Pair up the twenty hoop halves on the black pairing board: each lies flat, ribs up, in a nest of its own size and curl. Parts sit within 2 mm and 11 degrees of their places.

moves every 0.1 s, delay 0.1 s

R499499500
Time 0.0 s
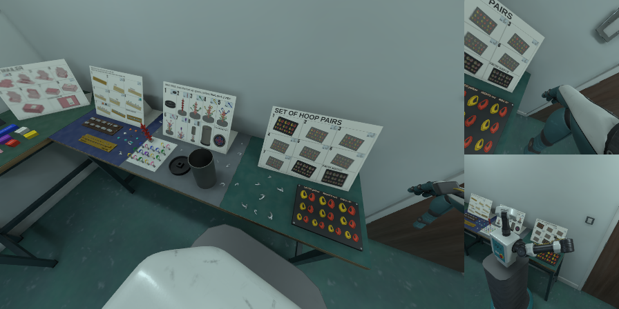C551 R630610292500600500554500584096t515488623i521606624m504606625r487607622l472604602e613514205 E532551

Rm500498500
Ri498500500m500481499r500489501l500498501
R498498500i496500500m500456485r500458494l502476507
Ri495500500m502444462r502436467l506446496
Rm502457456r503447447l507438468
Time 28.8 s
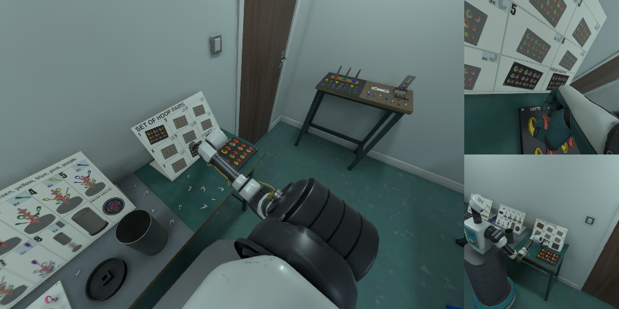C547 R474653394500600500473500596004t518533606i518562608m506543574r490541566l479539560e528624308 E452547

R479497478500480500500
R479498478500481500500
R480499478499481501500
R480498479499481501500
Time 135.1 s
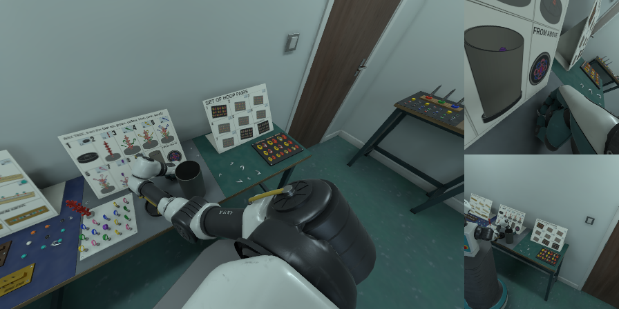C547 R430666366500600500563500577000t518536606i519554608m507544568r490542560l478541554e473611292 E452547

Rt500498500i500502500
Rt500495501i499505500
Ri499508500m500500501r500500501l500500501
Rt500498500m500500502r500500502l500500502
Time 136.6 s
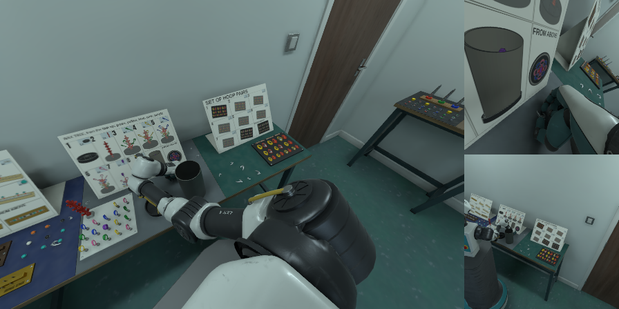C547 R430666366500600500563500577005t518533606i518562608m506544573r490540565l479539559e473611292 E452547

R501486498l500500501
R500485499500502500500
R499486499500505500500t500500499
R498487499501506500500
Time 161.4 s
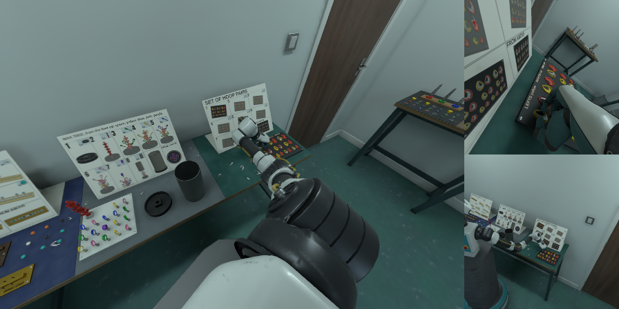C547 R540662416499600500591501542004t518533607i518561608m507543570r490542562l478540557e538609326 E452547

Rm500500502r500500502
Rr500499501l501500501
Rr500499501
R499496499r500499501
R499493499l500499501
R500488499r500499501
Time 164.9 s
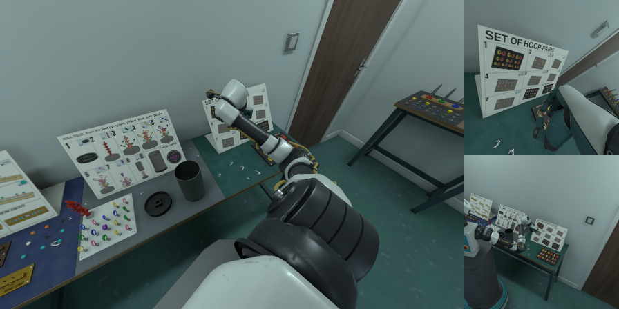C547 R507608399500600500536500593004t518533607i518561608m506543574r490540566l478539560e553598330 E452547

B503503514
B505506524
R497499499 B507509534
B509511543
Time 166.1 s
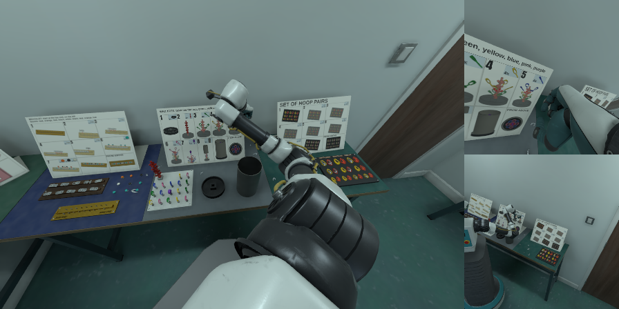C547 R507608398500600499536501593004t518533607i518561608m506543574r490540566l478539560e553598329 E452547

B516520581
B515520578
B515520575
B514518571
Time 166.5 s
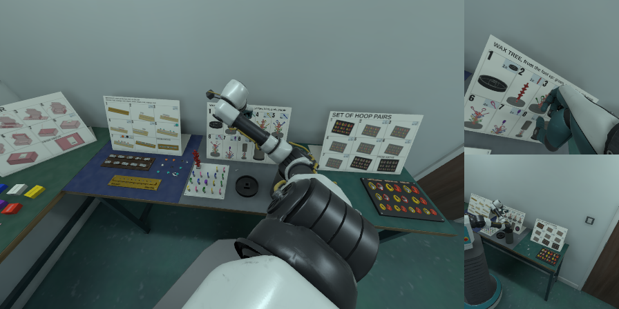C547 R507608399500600499536501593004t518533607i518561608m506543574r490540566l478539560e553598329 E452547

B512516565
B511515559
B510513551
B509510542
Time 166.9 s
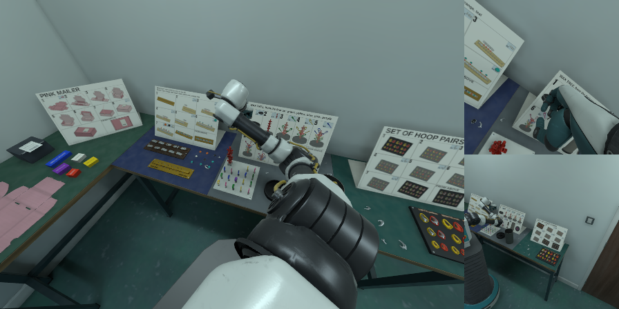C547 R507608399500600499536501593004t518533607i518561608m506543574r490540566l478539560e551598330 E452547

B507508534
B505506525
B503504515
hold
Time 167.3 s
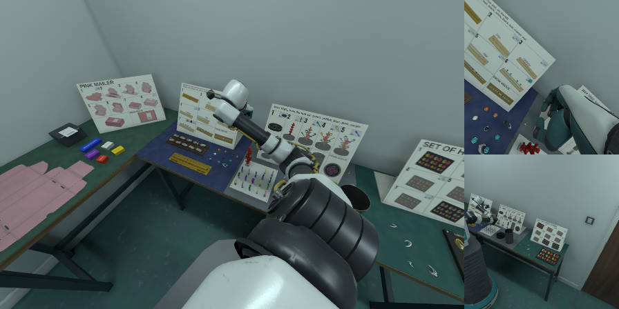C547 R507608399500600499536501593004t518533607i518561608m506543574r490540566l478539560e553598330 E452547

hold
hold
hold
hold
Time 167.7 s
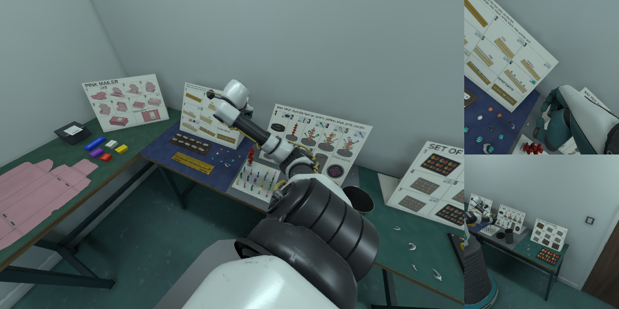C547 R507608399500600500535500593004t518533607i518561608m506543574r490540566l478539560e553598330 E452547

hold
R498501500500497500500
R497505501500494500500
R496509501500490500500
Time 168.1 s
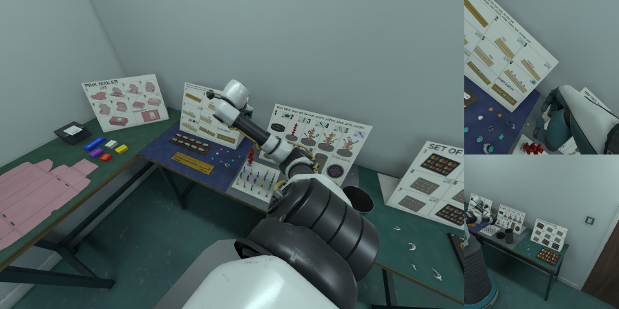C547 R507608399500600500534501594004t518533607i518561608m506543574r490540566l478539560e554598330 E452547

R495512502500487500500
R493514503500484500500
R492515504499482501500
R492516504499480501500
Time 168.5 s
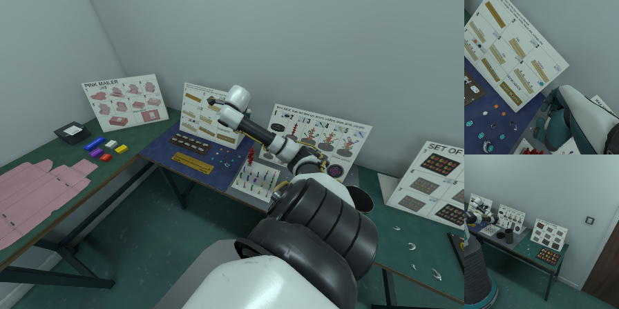C547 R505614400500600499518501598004t518533607i518561608m506543574r490540566l478539560e560595329 E452547

R493516504499480501500
R493516504499480501500
R492515504499480501500
R493515504500480500500
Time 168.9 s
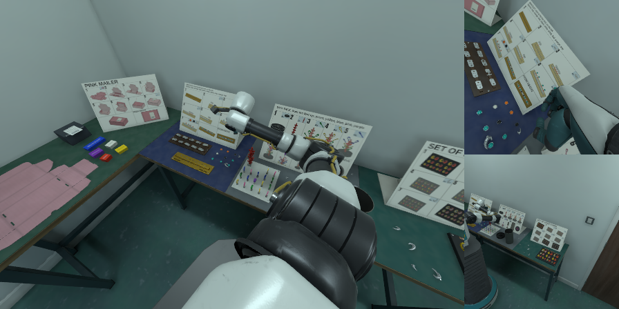C547 R503621402500600497490503599004t518533607i518561608m506543574r490540566l478539560e567589328 E452547

R494516504500480500500
R495515503500480501500
R496515502499480501500
R497514502500481500500
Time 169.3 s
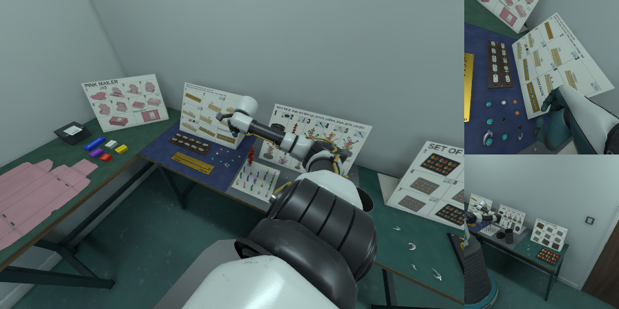C547 R501627404501600496466504594004t518533607i518561608m506543574r490540566l478539560e569588327 E452547

R498515501500481500500
R499514501500480500500
R500514500500480500500
R501513499501480501500
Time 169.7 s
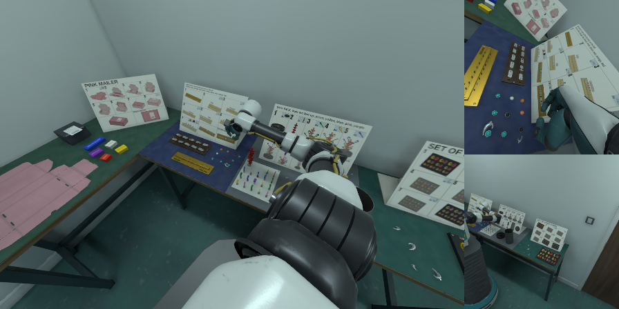C547 R500634405502600496439504579004t518533607i518561608m506543574r490540566l478539560e568589327 E452547

R502513498501480501500
R504512498501480500500
R505512498500480500500
R506512498500480500500
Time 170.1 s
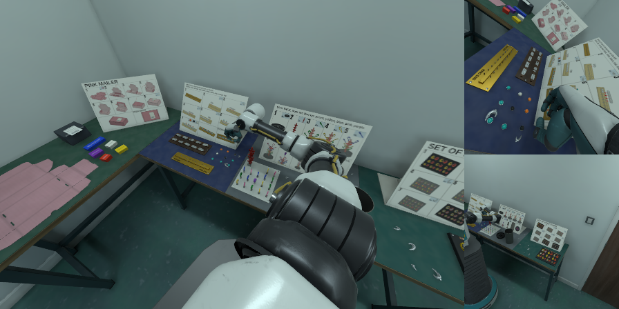C547 R501640405502600497421503561004t518533607i518561608m506543574r490540566l478539560e567589328 E452547

R506511497501481501500
R506510497501480501500
R507509496501480501500
R507509496500480501500
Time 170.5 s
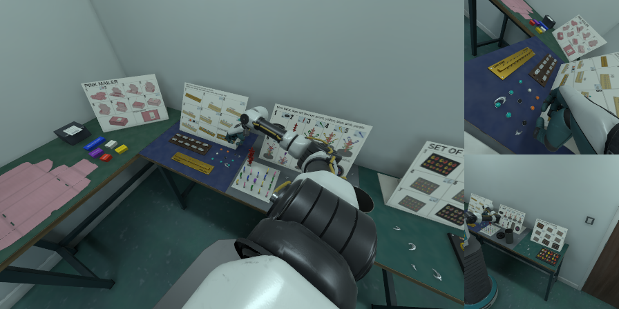C547 R504646404502600499406502534004t518533607i518561608m506543574r490540566l478539560e565590328 E452547

R507510496500480500500
R506510497500480500500
R506510497501480500500
R506509497501480501500
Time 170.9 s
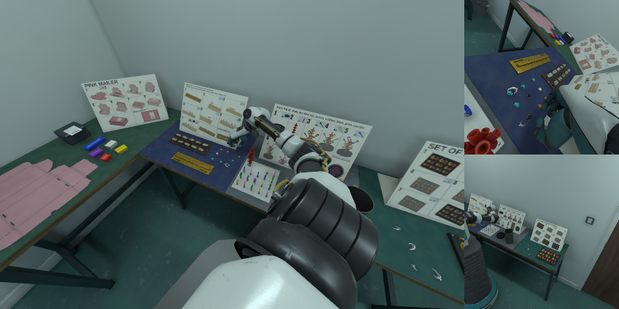C547 R506650403501600499400501507004t518533607i518561608m506543574r490540566l478539560e558593330 E452547

R506509497500480500500
R505509497500481500500
R503508497500482500500
R503507497500485500500
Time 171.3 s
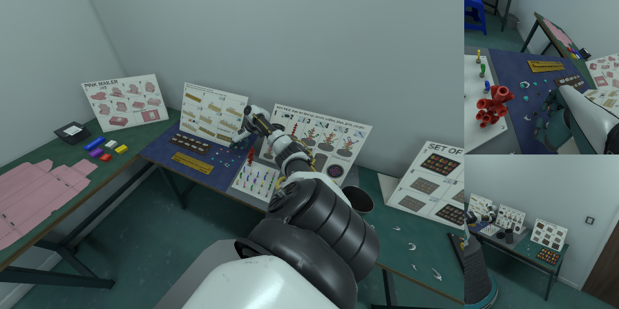C547 R509655403500600500402500480004t518533607i518561608m506543574r490540566l478539560e548595334 E452547

R501505497500489500500
R501502497500493500500
R501499497500496499500
hold
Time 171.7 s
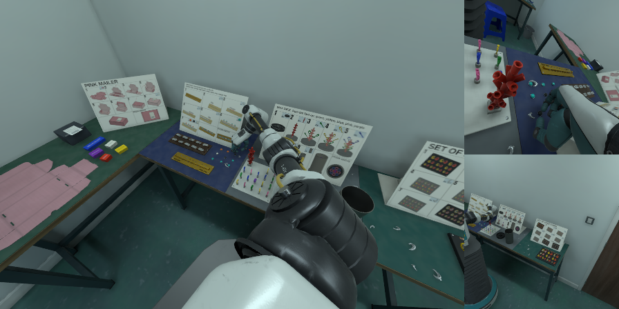C547 R510658402499600500407499463004t518533607i518561608m506543574r490540566l478539560e539594337 E452547

R500498497
hold
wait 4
R501497497
hold
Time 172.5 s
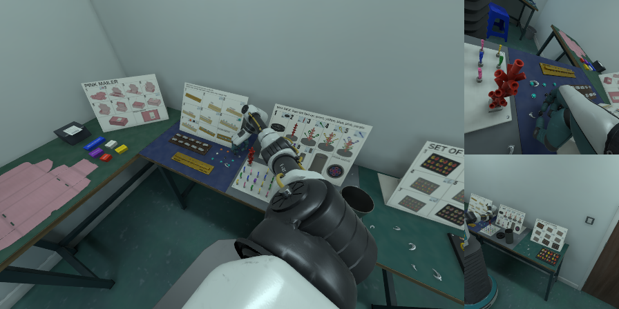C547 R510658402500600500407500462004t518533607i518561608m506543574r490540566l478539560e538594337 E452547

hold
hold
R499504498501496501500
R498510498501492501500
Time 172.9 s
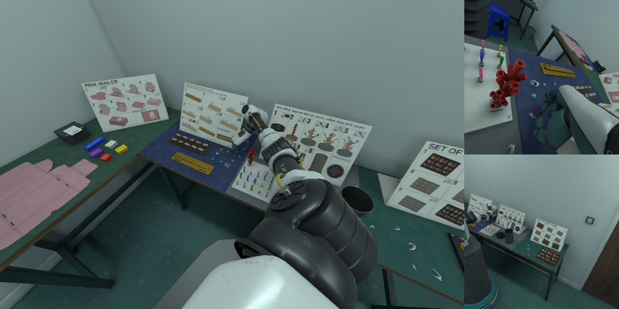C547 R510658402500600500407500462004t518533607i518561608m506543574r490540566l478539560e539594337 E452547

R497510498501492500500
R497505496500494500500e467473514
R499500495e479480510
hold
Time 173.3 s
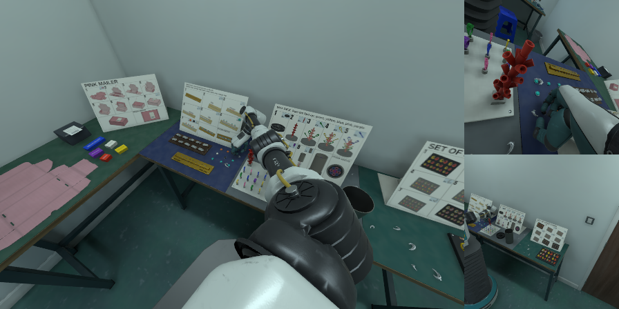C547 R510662402499600501411500454004t518533607i518561608m506543574r490540566l478539560e527587342 E452547

hold
hold
hold
hold
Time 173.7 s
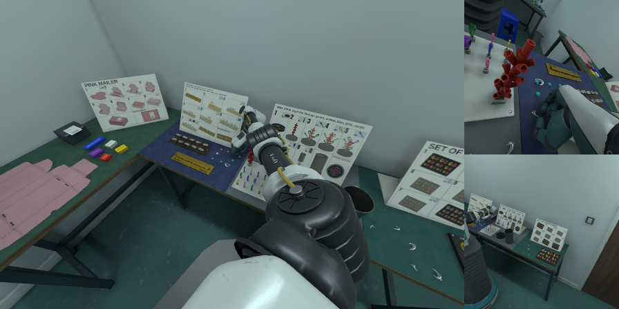C547 R509662402499600500412499453004t518533607i518561608m506543574r490540566l478539560e524585343 E452547

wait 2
R501495497500501500500e506504498
R501493499501502500500e511509496
R502490499501502500500e515512494
R501488498500502500500e517511493
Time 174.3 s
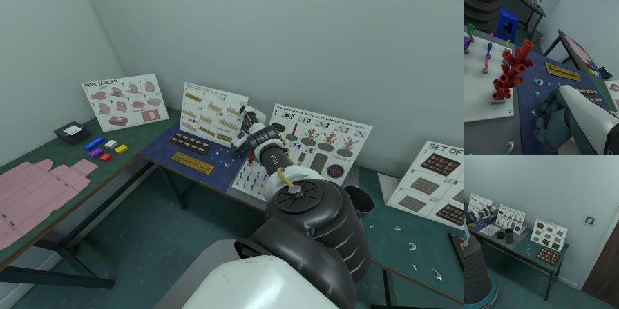C547 R510662403499600501411500454004t518533607i518561608m506543574r490540566l478539560e526587342 E452547

R500488495e516510494
R498490494e514508495
R498492494500500500500
R499495495
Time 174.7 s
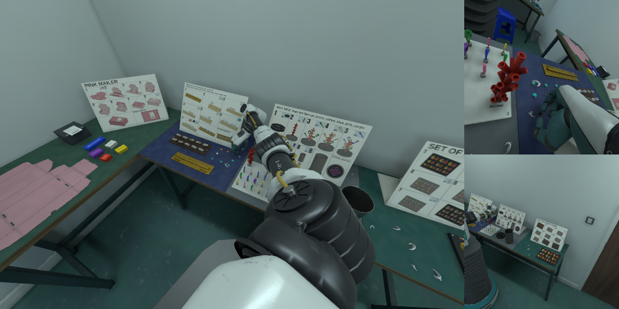C547 R509658403500600500411500455004t518533607i518561608m506543574r490540566l478539560e533592339 E452547

hold
R500497497
hold
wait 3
R500497496
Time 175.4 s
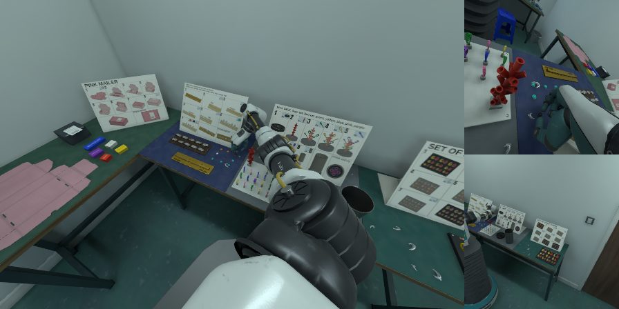C547 R509657402500600500411500455004t518533607i518561608m506543574r490540566l478539560e535592339 E452547

R500497493 B502498500
R501498490 B505495500
R501499489 B507493500
R501499488 B509492500
